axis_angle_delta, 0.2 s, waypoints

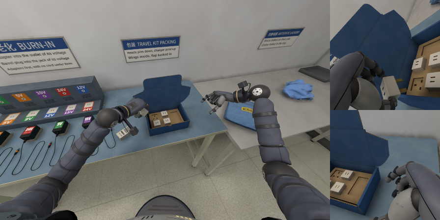R 573 -218 168, -19 64 -74, 96 29 0, 50, tips 15 2 125, 15 92 126, 7 43 74, -10 41 66, -21 39 60. L 541 128 150, 48 -7 -88, -69 59 -42, 22, tips 15 -20 124, 15 -69 125, 6 -45 63, -10 -43 56, -22 -42 51. Head 1 46. Camera 131 2 588, 70 2 -72, 3 -100 0

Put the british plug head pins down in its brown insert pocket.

right gripper: 5.0; thumb: 0.0 0.0 0.0; index: 0.0 0.0 0.0; middle: 0.0 0.0 0.0; ring: 0.0 0.0 0.0; little: 0.0 -0.1 -0.1
left position: 0.9 -1.8 -0.3; rotation: 0.72 -0.34 -0.61 9.9; gripper: 0.7; thumb: 0.1 -1.7 -0.3; index: 0.2 1.7 -0.5; middle: 0.0 0.0 0.0; ring: 0.0 0.0 0.0; little: 0.0 0.0 0.0
